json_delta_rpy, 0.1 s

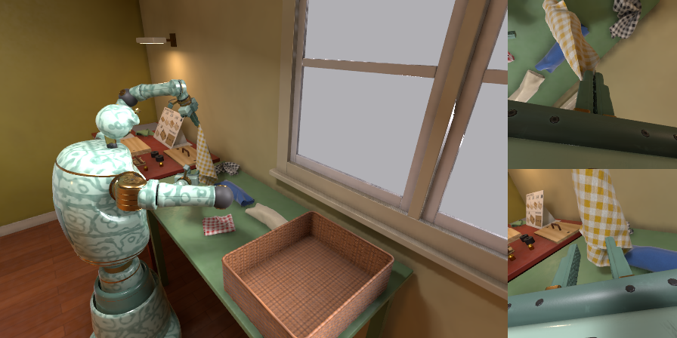R 445 60 196, 70 71 -4, 71 -70 0, 36. L 536 157 423, 41 3 -91, 77 53 37, 2. Base. Camera -78 -1149 819, 55 72 -43, 80 -61 0

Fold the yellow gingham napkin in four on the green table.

{"left": {"position": {"x": -0.2, "y": 0.0, "z": -0.8}, "rotation": {"roll": -0.8, "pitch": -0.3, "yaw": 1.0}, "grip": 0.00}}
